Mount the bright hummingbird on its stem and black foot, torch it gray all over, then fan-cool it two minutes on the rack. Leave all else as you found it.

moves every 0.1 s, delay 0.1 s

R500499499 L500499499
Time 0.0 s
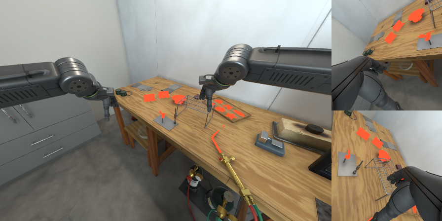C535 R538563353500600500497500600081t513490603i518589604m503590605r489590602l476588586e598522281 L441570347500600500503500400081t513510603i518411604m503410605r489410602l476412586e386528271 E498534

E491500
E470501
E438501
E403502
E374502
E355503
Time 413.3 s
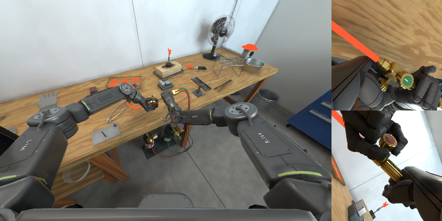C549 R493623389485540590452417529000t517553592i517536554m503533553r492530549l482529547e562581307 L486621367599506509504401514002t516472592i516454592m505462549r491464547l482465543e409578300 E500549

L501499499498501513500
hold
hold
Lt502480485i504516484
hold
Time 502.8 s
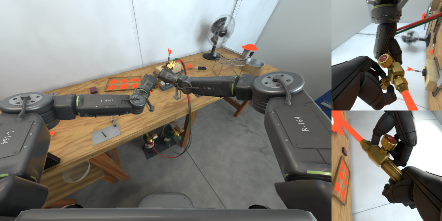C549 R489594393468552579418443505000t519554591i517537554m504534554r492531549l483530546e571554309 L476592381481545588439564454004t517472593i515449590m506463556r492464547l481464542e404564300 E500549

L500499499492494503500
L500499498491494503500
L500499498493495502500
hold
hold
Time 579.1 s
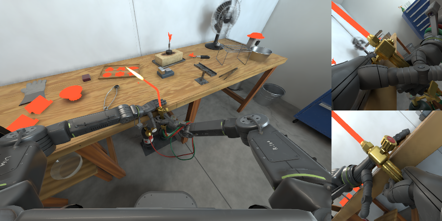C549 R480630341406495468468493594000t519554591i517537554m505533553r492531550l483529546e574588303 L483630356536589528432546442081t589515558i519380581m504371586r485378582l467397572e394585288 E500549

Li502506507
L499518498i511504505
R501499500 L495519496i512502503
R500499500 L494519495i512501501
Li512502501
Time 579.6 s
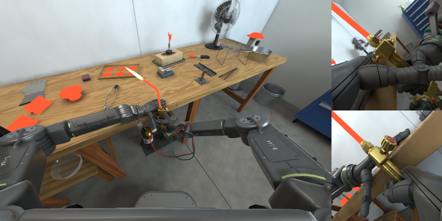C549 R480630341406495467468493594000t519554591i517537554m505533553r492531550l482529546e574588303 L483630356535589528432545442081t589515558i522380582m504371586r485378582l467397572e394585288 E500549

Li508505505
Li502506508
Li495506508
L498518496i489508510
Li487511512
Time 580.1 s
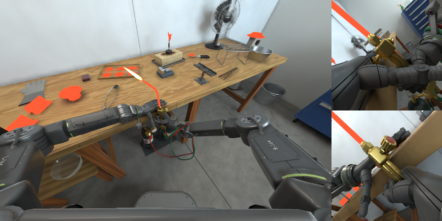C549 R479630341406495468468493594000t519554591i517537554m505533553r492531550l482529546e574588303 L482630355534590527432543441081t589515558i527375575m504371586r485378582l467397572e393584287 E500549

Li489509510
Li495507508
Li504505507
Li511505507
L498513498i511505507
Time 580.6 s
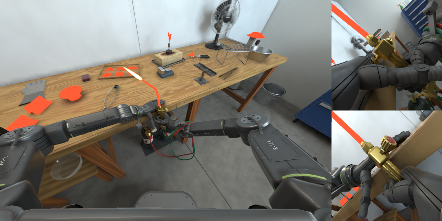C549 R479630341406495467468493594000t519554591i517537554m505533553r492531550l482529546e574588303 L482630355534590527431543441081t589515558i515377577m503371586r485378582l467397572e393584287 E500549

L498506497i511505507
L499498497i511506507
L499492497i507509510
L500490498i501510512
Li492507508
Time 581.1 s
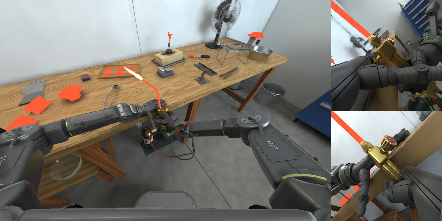C549 R479630340405495468468493594000t519554591i517537554m505533553r492531550l482529546e574588302 L481629354533591526431542441081t589515558i531379580m504371586r485378582l467397572e392583286 E500549

Li488501501
Li489495494
L501499499i496494494
L501499499i502496496
hold
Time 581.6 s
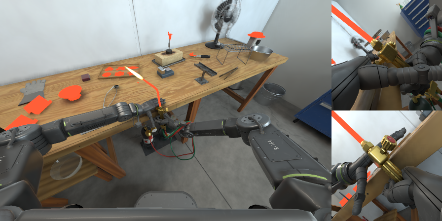C549 R479630340405495468468493595000t519554591i517537554m505533553r492531550l482529546e575588302 L482627354532591527431542441081t589515558i519380582m504371586r485378582l467397572e392582286 E500549

Li503500500
hold
hold
R500501499
R500503499
hold
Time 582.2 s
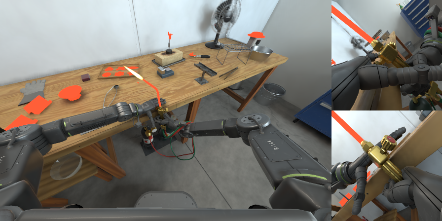C549 R479630340405495468468493595000t519554591i517537554m505533553r492531550l482529546e574588302 L482627354532591527431542441081t589515558i522379582m504371586r485378582l467397572e392582286 E500549

hold
hold
hold
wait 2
R502501498
R503501499
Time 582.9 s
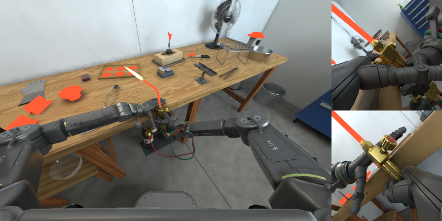C549 R479631340406496467468492594000t519554591i517537554m505533553r492531550l483530546e574588302 L482627354532591527431542441081t589515558i522379582m504371586r485378582l467397572e392582286 E500549

R504501500
hold
R504501501
R505501501
hold
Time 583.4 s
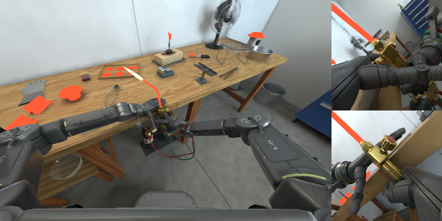C549 R480631341406496467468492594000t519554591i517537554m505533553r492531550l483530546e574588302 L482627355532591527431542441081t589515558i522379582m504371586r485378582l467397572e392582286 E500549

hold
hold
hold
hold
hold
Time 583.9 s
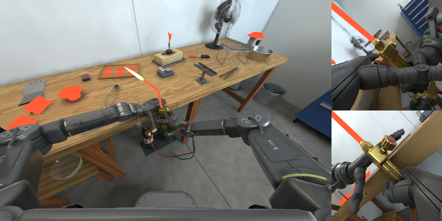C549 R481631341406496467468492594000t519554591i517537554m505533553r492531550l483530546e575588302 L482627355532591527431542441081t589515558i522379582m504371586r485378582l467397572e392582286 E500549

hold
L501500500
hold
hold
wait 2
L504499500500501500500
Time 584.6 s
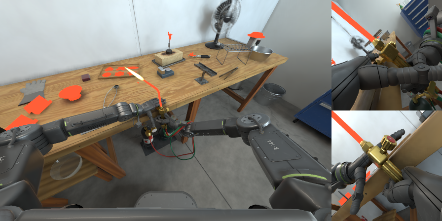C549 R481631341406496467468492594000t519554591i517537554m505533553r492531550l483530546e575587302 L482627355532591527431542441081t589515558i522379582m504371586r485378582l467397572e393582287 E500549

L508498500501502500500
L513498501501503499500
L516498501501504499500
L514501501501504499500
L509505500
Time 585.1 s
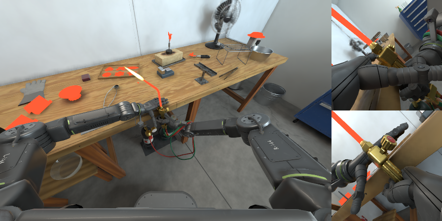C549 R481631341406496467468492594000t519554591i517537554m505533553r492531550l483530546e575587302 L485627355534590527429543444081t589515558i522379582m504371586r485378582l467397572e394582288 E500549

L505507499
L502507499
hold
Li500500499
Li500498497
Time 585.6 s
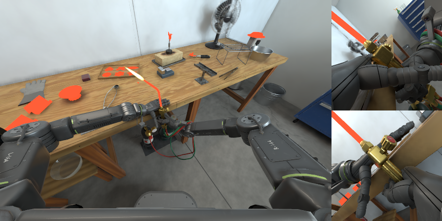C549 R481631341406496467468492594000t519554591i517537554m505533553r492531550l483530546e575587302 L487629355535590527429544445081t589515558i522380582m504371586r485378582l467397572e396583290 E500549

Li501498496
Li501499498
Li500501501
Li500502504
Li499504506
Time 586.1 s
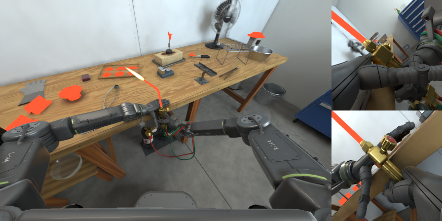C549 R481631341406496467468492594000t519554591i517537554m505533553r492531550l483530546e575588302 L487629355535590526429544445081t589515558i523379579m504371586r485378582l467397572e396583290 E500549

Li499504506
Li499504505
Li500501500
L500502499i501495494
L500504500i501496494
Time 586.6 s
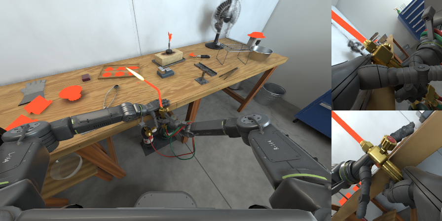C549 R481631341406496467468492594000t519554591i517537554m505533553r492531550l483530546e575588302 L487629355535590526429544445081t589515558i522383585m504371586r485378582l467397572e396583290 E500549

L500505500i501496494
L500505500i501496494
L500504501i500497496
L499504501i500499500
Li499504506
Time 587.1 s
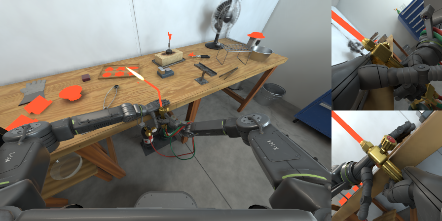C549 R481631341406496467468492594000t519554591i517537554m505533553r492531550l483530546e574588302 L487630356535590527429544446081t589515558i523376576m504371586r485378582l467397572e396583290 E500549

Li499507509
Li498511512
Li498510510
Li499506505
Li500500499
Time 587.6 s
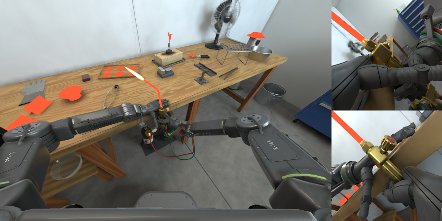C549 R481631341406496467467492594000t519554591i517537554m505533553r492531550l483530546e574588303 L487629356535590527428544446081t589515558i522384587m504371586r485378582l467397572e396583290 E500549

Li501496494
Li501492490
Li501491489
Li501495495
L500503501i500501503
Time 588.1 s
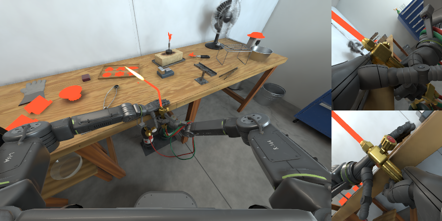C549 R481631341406496467468492594000t519554591i517537554m505533553r492531550l483530546e574588303 L487630356535590527428544446081t589515558i523375575m504371586r485378582l467397572e396583290 E500549

L500501501i499505507
L501499502i498510512
L503498503i498511512
L506499505i498510509
L506502505i499504503
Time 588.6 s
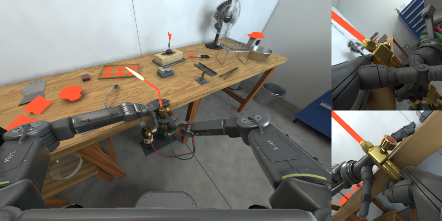C549 R481631341406496467468492594000t519554591i517537554m505533553r492531550l483530546e574588302 L487629356535590527428544446081t589515558i522385587m504371586r485378582l467397572e396583290 E500549

L505506503i500497496
L503508501i501492491
L502509501i502490488
L502510501i502490487
L502511501i502494492
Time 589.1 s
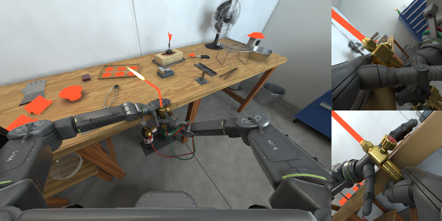C549 R481631342406496467468492594000t519554591i517537554m505533553r492531550l483530546e574588303 L488630358536589527429545446081t589515558i523375575m504371586r485378582l467397572e398583292 E500549

Li501499499
Li500507510
L502511501i499510514
Li498511513
Li497509509
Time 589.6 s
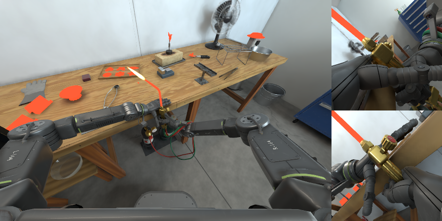C549 R481631342406496467467492594000t519554591i517537554m505533553r492531550l483530546e574588303 L489630358536589527429545446081t589515558i523382585m504371586r485378582l467397572e398583292 E500549

Li497501501
Li498495494
hold
Li501496494
Li503496493
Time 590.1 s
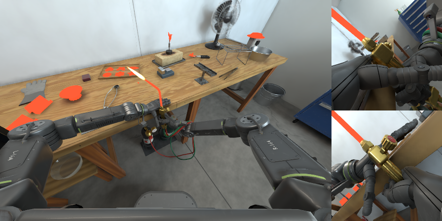C549 R481631342406496467467492594000t519554591i517537554m505533553r492531550l483530546e574588303 L489630358536589527429545446081t589515558i520380582m504371586r485378582l467397572e398583292 E500549

L502512501i505496494
R502502500 L502513501i505497496
R502503500 L503514501i503503505
R502504500 L503516502i500504506
R502505500 L504517502i497504506
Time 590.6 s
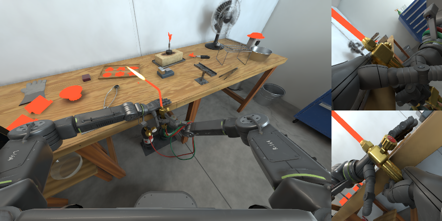C549 R481631342406496467467492594000t519554591i517537554m505533553r492531550l483530546e574588303 L489630358536589527429545446081t589515558i526378579m504371586r485378582l467397572e398583292 E500549

Li494504506
L504517502i492504505
L505517503i493503503
R503504500 Li497499499
Li503495494
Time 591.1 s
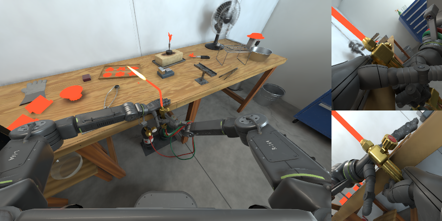C549 R481631342406496467467491594000t519554591i517537554m505533553r492531550l483530546e574588304 L489630359537589527429546446081t589515558i517383585m504371586r485378582l467397572e399584293 E500549

Li508496495
Li512496495
Li512497494
hold
Li500496494
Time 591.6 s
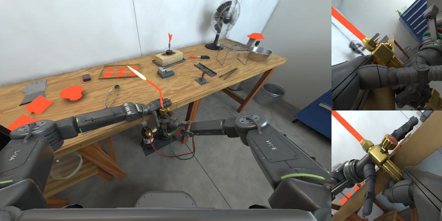C549 R481631342406496466467492594000t519554591i517537554m505533553r492531550l483530546e574588304 L489630359537589528430546446081t589515558i530379580m504371586r485378582l467397572e399584293 E500549

Li491495494
Li488495493
Li488495493
Li489496493
Li495496493
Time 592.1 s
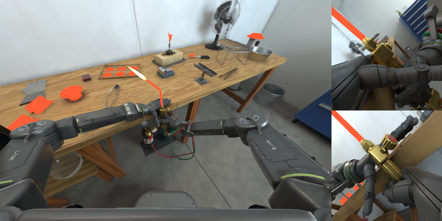C549 R481631342406496466467492594000t519554591i517537554m505533553r492531550l483530546e574588304 L489630359538588528430547446081t589515558i516374573m504371586r485378582l467397572e399584293 E500549

R503505501 L505518503i504499498
L506518503i512504506
R504505501 L506519504i511507510
Rm500501501r500500499 L507519504i511506508
R504505501r499501499 Li509502501
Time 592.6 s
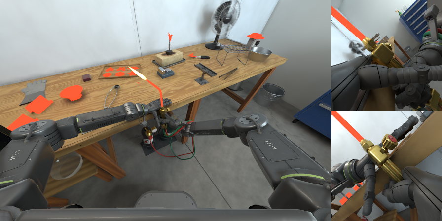C549 R482631343406496466467491594000t519554591i517537554m505533553r492531550l483530546e574588304 L490630359538588528430547446081t589515558i525379581m504371586r485378582l467397572e399584293 E500549

R504505501m499502501r499501498 L507519504i504496494
R504505501r499503498 Li495495494
L507519504i488495493
R504505501m500501499r499504498 Li488496494
Li488497493
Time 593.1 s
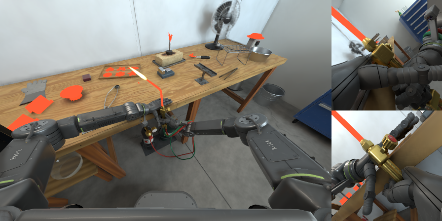C549 R482631343406496466467491594000t519554591i517537554m504534555r492531549l483530546e574588304 L490630360538588528430547446081t589515558i523375576m504371586r485378582l467397572e400584294 E500549

Li492497493
Li499497495
Li509498497
Li512500501
Li512505508
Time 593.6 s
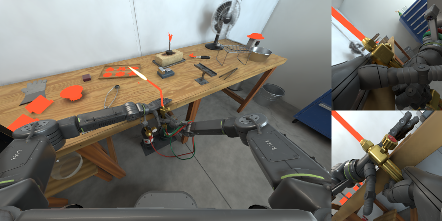C549 R482631343406496466467491594000t519554591i517537554m504534554r491531549l483530546e574588304 L491630360538588528430547446081t589515558i520372571m504371586r485378582l467397572e400584294 E500549

Li511512514
Li506512513
Li497512512
Li487507507
R504505501 L506519504i488500501
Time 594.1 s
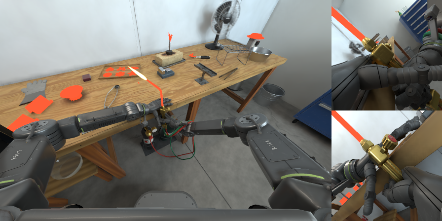C549 R482631343406496466467491594000t519554591i517537554m504534554r491531549l483530546e574588304 L491630360538588528430547446081t589515558i529387588m504371586r485378582l467397572e400584294 E500549

L507519504i489494494
R505505501 L507519505i489491489
L508519505i494489486
R505505501 L508519505i502490486
R505505502 L509519505i511494492
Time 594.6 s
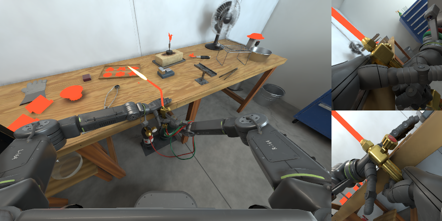C549 R483631343406496466467491594000t519554591i517537554m504534554r491531549l483530546e574588304 L491630360538588528430547447081t589515558i514375575m503371586r485378582l467397572e401584294 E500549

Li509503504
R505505501 L508520504i504507510
Li500506509
hold
L501519501
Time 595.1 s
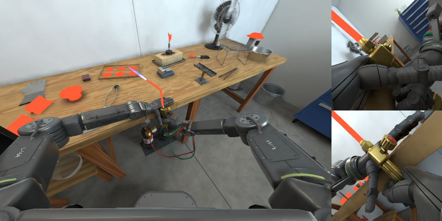C549 R482631343406496466466491594000t519554591i517537554m504534554r491531549l483530546e573588304 L493630361536590526429544445081t589515558i523378580m504371586r485378582l467397572e402583296 E500549

hold
Li500501501
R501500501500500500500 L501501501500500500500
hold
L501501501
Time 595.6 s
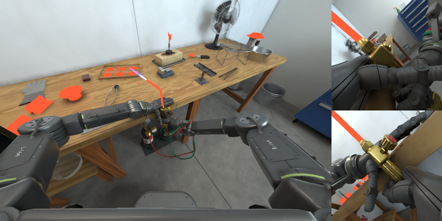C549 R482631343406497465466491594000t519554591i517537554m504534554r491531549l483530546e574588303 L493630360535591525428542445081t589515558i523380582m504371586r485378582l467397572e402583296 E500549

hold
hold
hold
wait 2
L499498500
L498494501
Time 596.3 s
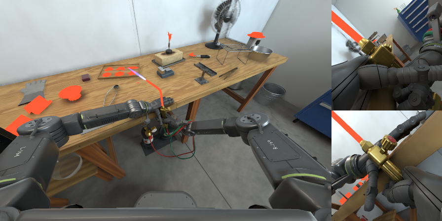C549 R482631342406496466466491594000t519554591i517537554m504534554r491531549l482530546e574587302 L493629360535590525428543445081t589515558i523380582m504371586r485378582l467397572e402583295 E500549

R500498499 L494490501
R500495499 L490486499
R502492495 L483484497
R505490490 L477482494
R509490482 L470478492500500502500
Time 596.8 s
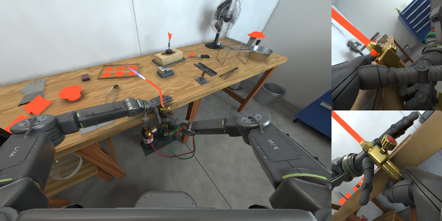C549 R482630342406496466466491594000t519554591i517537554m504534554r491531549l482530546e575587302 L490626360535590525429543445081t589515558i523380582m504371586r485378582l467397572e399580293 E500549

R512490478 L466475490501500505500
R512483478502500501500 L461470489501499508500
R511475481503501503500 L457467487501499511500
R509468484503501504500 L454465486501498514500
R508466486503502504500 L456466486501499514500
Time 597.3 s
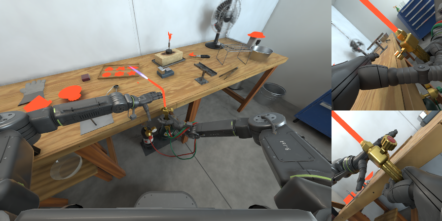C549 R486625335406496466467491594000t519554591i517537554m504534554r491531549l482530546e583584299 L477616357529592527426540445081t589515558i523380582m504371586r485378582l467397572e389569288 E500549

R505474489 L467474489501499511500
R503484493
hold
hold
hold
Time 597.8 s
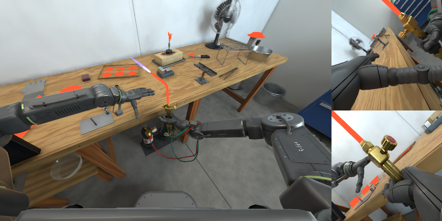C549 R488616332406494468468488594000t519554591i517537554m504534554r491531549l482530546e590581297 L465607354517594528423531445081t589515558i523380582m504371586r485378582l467397572e383562282 E500549

hold
hold
R497483498501500501500 L486488495501500504500
R493466498500499501500e504484503 L472477492502499509500
R490451497499499502500e506477504 L459468488502499512500
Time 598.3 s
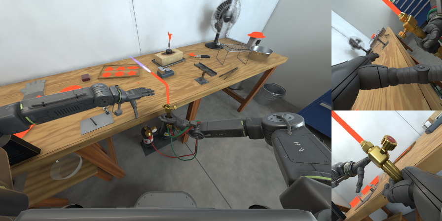C549 R488616332406493467468488594000t519554591i517537554m504534554r491531549l482530546e590580297 L464607353516595528422530445081t589515558i523380582m504371586r485378582l467397572e382561281 E500549

R488445497499499502500e506475504 L456465486502499514500
R488447500497498503500 L460469488502499512500
R488450504494496504500 L468474490501499510500
R489456510490494506500 L479483493500499507500
R489460514486493508500
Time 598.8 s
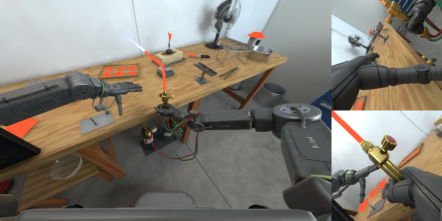C549 R484597332407490465466491593000t519554591i517537554m504534554r491531549l482530546e592571299 L448595350501595531419519444081t589515558i523380582m504371586r485378582l467397572e376555271 E500549

R490465517483492509500
R491467519480492509500
R492469519479492509500
R493470519479493508500
R494472518478493508500
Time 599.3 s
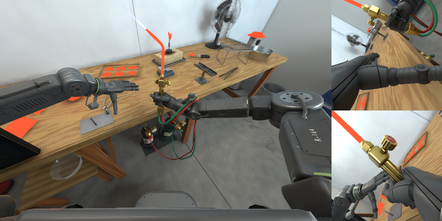C549 R480582338413471460456508589000t519554591i517537554m504534554r491531549l482530546e587563303 L445593349497595531419516444081t589515558i523380582m504371586r485378582l467397572e375554270 E500549

R494473518478493507500
R495474518478493507500
R495474518478494507500
R496475517478494507500
R496476517478494507500
